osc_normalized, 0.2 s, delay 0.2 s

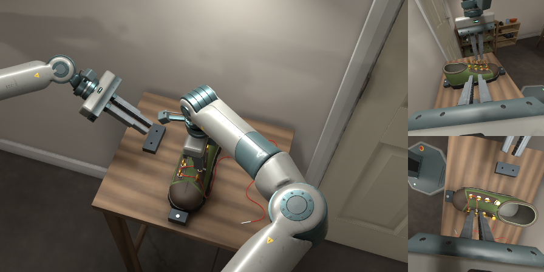R 651 -52 129, 0 0 -100, 97 22 0, 13. L 658 116 164, 7 -86 -50, -100 -9 0, 13. Base. Camera 96 -354 1279, 47 24 -85, 47 -88 1

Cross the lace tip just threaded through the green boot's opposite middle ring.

[0.003, 0.004, -0.078, 0.000, 0.000, 0.000, 0.79, 0.000, -0.002, 0.001, 0.000, 0.000, 0.000, 0.79, 0.000, 0.000, 0.000]
